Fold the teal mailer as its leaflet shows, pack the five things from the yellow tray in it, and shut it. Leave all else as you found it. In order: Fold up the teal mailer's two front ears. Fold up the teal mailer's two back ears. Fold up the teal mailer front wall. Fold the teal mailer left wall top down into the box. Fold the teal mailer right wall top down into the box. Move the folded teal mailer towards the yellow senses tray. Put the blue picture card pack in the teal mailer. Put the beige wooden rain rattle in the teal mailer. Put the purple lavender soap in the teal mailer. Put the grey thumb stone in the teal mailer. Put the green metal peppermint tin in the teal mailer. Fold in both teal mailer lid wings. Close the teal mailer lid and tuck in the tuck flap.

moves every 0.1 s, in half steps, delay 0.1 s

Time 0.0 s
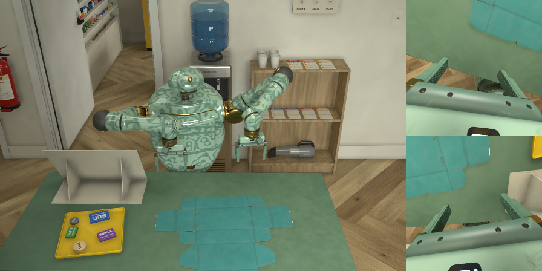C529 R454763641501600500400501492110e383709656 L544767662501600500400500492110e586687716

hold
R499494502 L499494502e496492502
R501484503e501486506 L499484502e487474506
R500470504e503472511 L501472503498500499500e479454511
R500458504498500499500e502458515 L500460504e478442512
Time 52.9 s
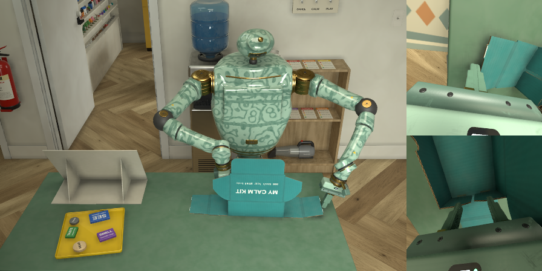C529 R516787628515599498494499400055e447715663 L620804620465593496407465509000e671711672

L435456502502500534500
L419450506497496531500
L419442506492492524520e509486508
L430446506492494514500
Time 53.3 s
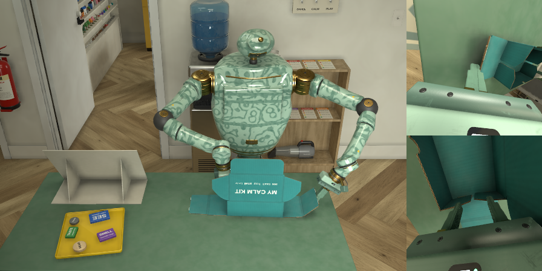C529 R516787628515599498494499400055e447715663 L609795621444583496417444508000e674712675

L439456504496498507527
L448472503
L448484503502500501520
L443492504
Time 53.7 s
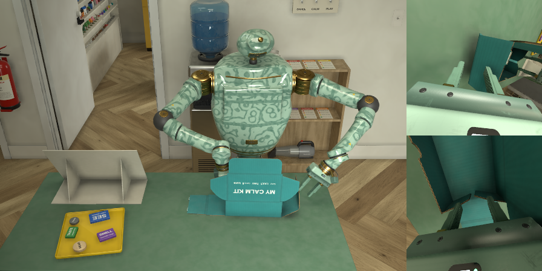C529 R516787628515599498494499400055e447715663 L595785622439579491420440507059e672708673

L443496504
L460498503
hold
hold
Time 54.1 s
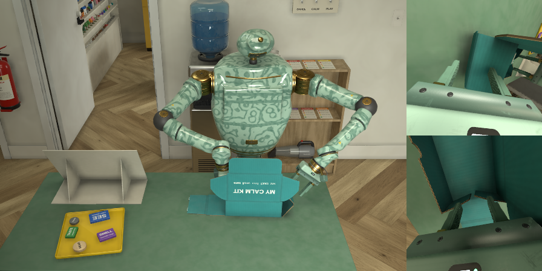C529 R516787628515599498494499400055e447715663 L586784623439579491421440507064e669708669

hold
hold
R492514509502502501495
R489512514502504501500
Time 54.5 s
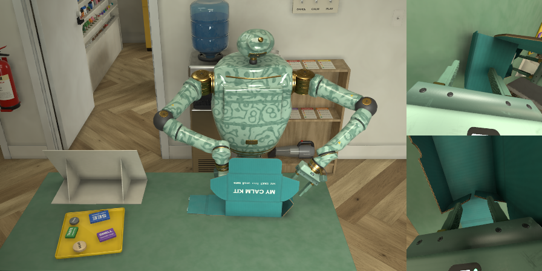C529 R516787628515599498494499400055e447715663 L586784623439579491421439507065e669708669

R492510514
hold
hold
R498510503
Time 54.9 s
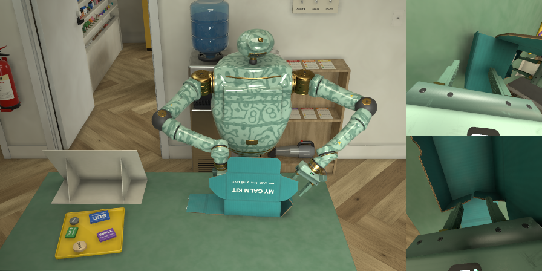C529 R515787629515599498492499400051e446715664 L586784623439579492421440507065e669708669

L498502499
hold
hold
hold
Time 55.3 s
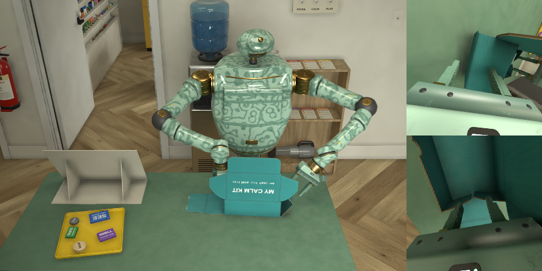C529 R515787629514599498492499400051e446714664 L586784623439579492421440507064e669708669

L470504503497500493500
L442506506495500485500
L424506509495500482500e439474438
L427506511494500480500
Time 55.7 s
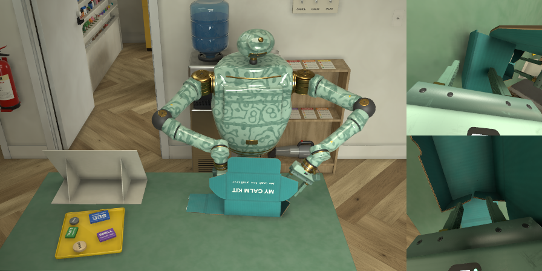C529 R514787629514599498492499400051e446714664 L577785624445583489416446508064e662705661

L441508511495502473500
L458510507495502466500
L478518501490498463500
L490528496483496463500
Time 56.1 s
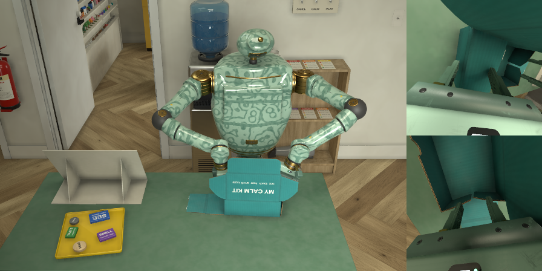C529 R514787629514599498492499400051e446714664 L568786625461591486408463511064e652702653

L498534492480496464500
L501536491482496465491
L507536488482496465500
L515536488482498465485
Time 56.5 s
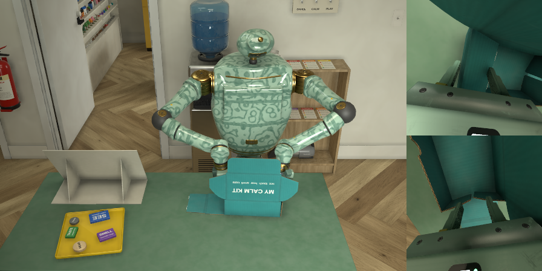C529 R514787629514599498492499400051e446714664 L568793623486595472401488511056e638702646

L519532488482500468500
L519530488483502471488e465532495
L522524488484502476500e477534500
L522518490487500480500e487530501
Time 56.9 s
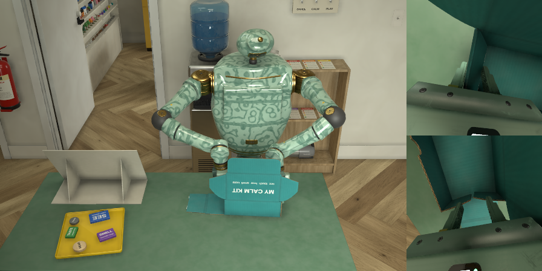C529 R514787629514599498492499400051e445714664 L571800620507591459402513511033e627708644

L519514493491500487500e498526503
L511512497497500493478e506524506
L508512498
L503516499
